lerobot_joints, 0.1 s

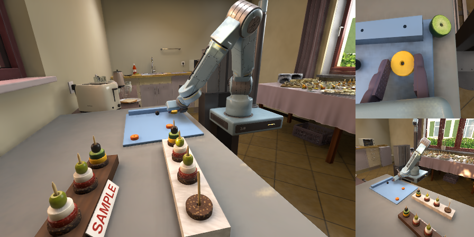R joints 31 45 -46 130 -50 39 -53, 63 -375 27, -78 -12 -61, -15 99 0, 39. Torso joints 483. Camera 903 -577 269, -92 22 -32, 24 97 -4
{"j1.pos": 30.9, "j2.pos": 44.6, "j3.pos": -45.9, "j4.pos": 130.1, "j5.pos": -49.8, "j6.pos": 39.3, "j7.pos": -52.9, "grip.pos": 54, "t1.pos": 483.2}

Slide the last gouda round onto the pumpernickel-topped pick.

{"j1.pos": 30.2, "j2.pos": 43.6, "j3.pos": -46.0, "j4.pos": 130.0, "j5.pos": -49.8, "j6.pos": 40.9, "j7.pos": -53.8, "grip.pos": 42, "t1.pos": 483.3}
